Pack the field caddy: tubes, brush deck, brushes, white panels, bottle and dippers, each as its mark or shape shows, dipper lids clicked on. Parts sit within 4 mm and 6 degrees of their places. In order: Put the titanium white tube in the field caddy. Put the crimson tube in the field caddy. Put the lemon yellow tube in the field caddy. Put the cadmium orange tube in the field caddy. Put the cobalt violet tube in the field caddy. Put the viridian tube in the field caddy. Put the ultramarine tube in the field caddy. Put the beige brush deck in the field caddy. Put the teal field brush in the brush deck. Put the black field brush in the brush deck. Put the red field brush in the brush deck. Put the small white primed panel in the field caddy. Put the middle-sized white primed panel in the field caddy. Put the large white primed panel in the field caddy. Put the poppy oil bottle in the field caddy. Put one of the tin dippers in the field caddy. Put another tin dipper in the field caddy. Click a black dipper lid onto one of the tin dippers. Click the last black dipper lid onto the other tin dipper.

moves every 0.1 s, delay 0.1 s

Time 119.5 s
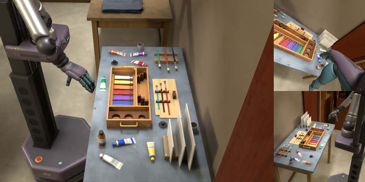C542 R437715492500600500599500483096t515488623i521606624m504606625r487607622l472604602e368603541

hold
R500500501 B502496503
B507486509
R500500499 B514473517
B520462525
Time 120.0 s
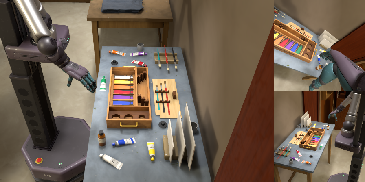C542 R440715491500600500599500485096t515488623i521606624m504606625r487607622l472604602e370603539

B524453531
B527449534
B527449534
B525453532
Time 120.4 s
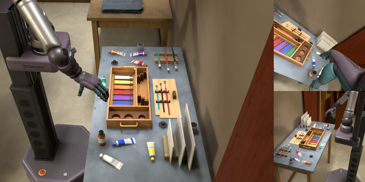C542 R455715475500600500600500494096t515488623i521606624m504606625r487607622l472604602e380603519

B521460527
B516470520
B509483512
hold
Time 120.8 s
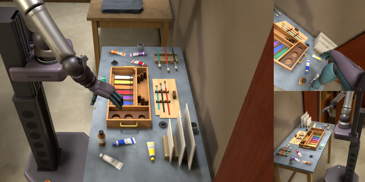C542 R470716464500600500600500502096t515488623i521606624m504606625r487607622l472604602e392602502

hold
hold
hold
hold
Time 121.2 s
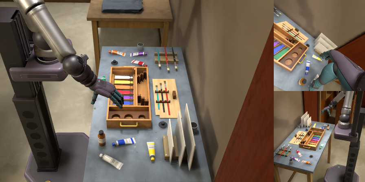C542 R469715466500600500600500502096t515488623i521606624m504606625r487607622l472604602e393602501

hold
hold
hold
hold
Ri501500500r500495501
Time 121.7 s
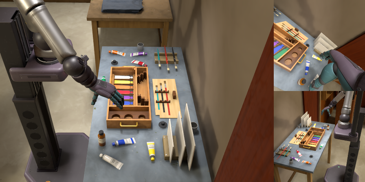C542 R469715465500600500600500502096t515488623i521606624m504606625r487607622l472604602e393603501

Rm501500500r500472499l501485506
Ri502500500m502500500r501440477l505454502
Rr502442452l507437477
Rr505466447l506453454
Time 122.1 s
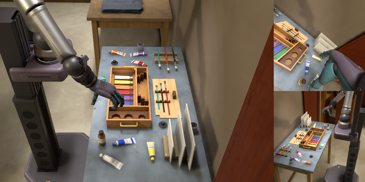C542 R469715465500600500600500502096t515488623i523605624m505606625r485559611l473571608e393603501

Rr503492468l504481457
Rr500499492l500499479
Rr500500498l501500496
R499505497500496500500t500509501i501488501m500491500r499501498l501501498
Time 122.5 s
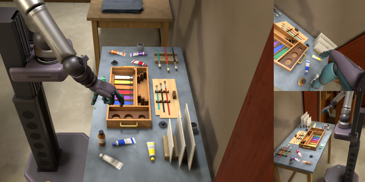C542 R469715465500600500600500502096t515488623i523606624m506606625r491539569l478538562e393603501

R499520488500487500500t500512501i501485501m500488500
R500536476500475500500t500513501i500487500m500488500l500501498
R500553464500464500500t500512500i500489500m500488500
R500565457500456500500t500513500i500488500m500488500
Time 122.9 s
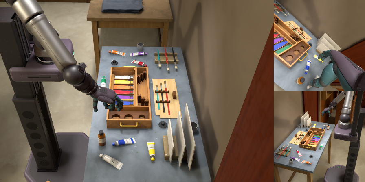C542 R470723460500600500598500520076t515501624i524590625m506594625r490540566l479539560e393607492

R499572455500452500500t500512500i500489500m500488500
R498574455500451500500t500505500i500495500m500494500
R498574457500453500500t500504500i500498500m500495500
R498570462500459500500t500503500i500499500m501496500
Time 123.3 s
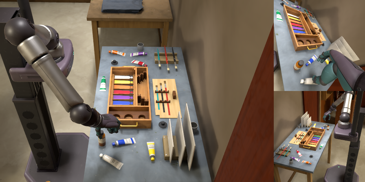C542 R470746445500600500574500568053t515512624i524579625m506581625r490540566l479539560e399632466

R498561474500471500500t500502500i500498500m500498500
R498547486499484500500t501518498i499490499m500491498r500500498l500500498
R499528495t500505500i500497500m500497500r500500499l500500499
R499512499499498500500t500498500i500502500m500501500
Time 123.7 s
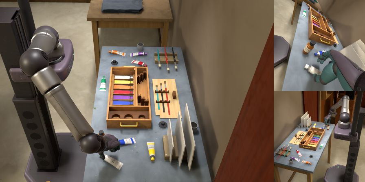C542 R469766436500600501548499588036t516522624i523573625m506575625r490540565l479539559e408656455

Rr500500501l500500501
hold
hold
hold
hold
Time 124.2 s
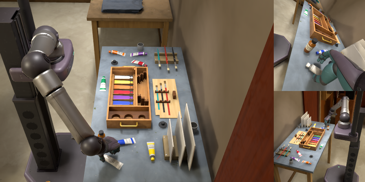C542 R469767436500600500547500588047t515516624i524577625m506578625r490540566l478539560e409659454

hold
hold
R499498502
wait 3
R498510502t500505500i500497500m500497500
R498520502500499500500t500506500i500495500m500495500
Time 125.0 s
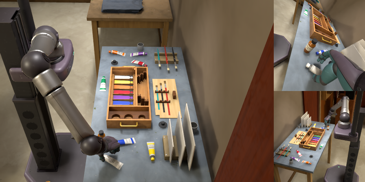C542 R469767436500600500548500588047t515516624i524577625m506578625r490540566l478539560e409658454

R498521502
R499514501t500504500i500495500m500495500
R499507501t500504500i500495500m500495500
Ri500495500m500495500
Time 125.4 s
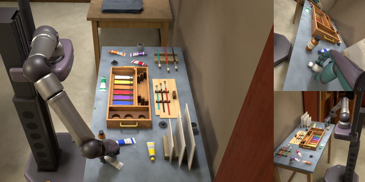C542 R469773437500600500547500588035t515522624i524572625m506573625r490540566l478539560e410662453

Rt500504500i500495500m500495500
R499499501t500504500i500495500m500495500
Rt500504500i500495500m500495500
Rt500499500i500495500m501500500
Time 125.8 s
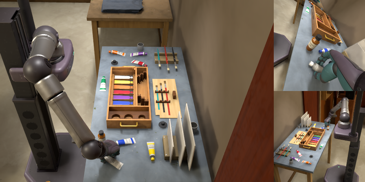C542 R469774437500600500547500588025t515526624i524566625m506567625r490540566l478539560e410663453

Rt500506498i500498499m500498499l501500499
Rt501514497i499496499m500495498r500500497l501500497
Rt502520495i499494498m499493497
Rt501517495m499492497r500500497
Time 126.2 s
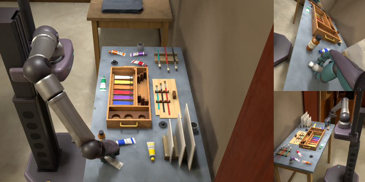C542 R469774437500600500547500588023t515527624i524564625m506566625r490540565l479539559e410663453

Rt501517495i499490497m500490497r500500497l501500498
Rl501501498
Rr500500497l501501498
Rr500500497l500500498
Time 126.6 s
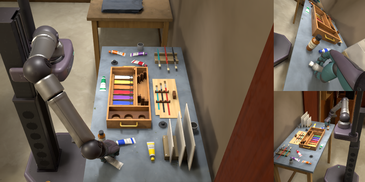C542 R469774437500600500547500588022t515528624i524564625m507565625r490540561l479540556e410663453

hold
Rr500501497l500500498
R499490502499501500500
R499474503499503501500
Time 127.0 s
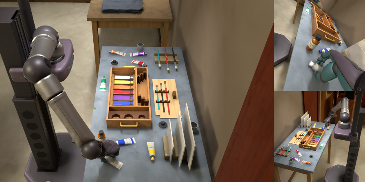C542 R469774437500600500547500588022t515528624i524564625m507565625r490540559l479540553e410663453

R500456506497512502500r500501499l500501499
R502444511494526505500
R503440518493539507500
R504444525494547509500r499501499l500501499
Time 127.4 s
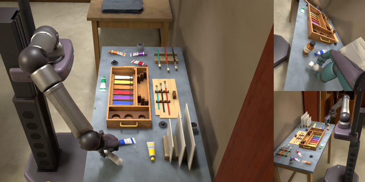C542 R469762438497600497557504582022t515528624i524564625m507565626r490541557l478541552e407651456

R504453535496551510500
R506462545499552511500
R507473555503552510500
R509484563505551508500
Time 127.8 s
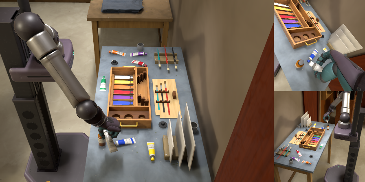C542 R470746448484599497591516539022t515528624i524564625m507565626r490542556l478542551e407626471

R508492570507551506500
R508496576508550503500
R508498579508548501500
R507499581507546499500
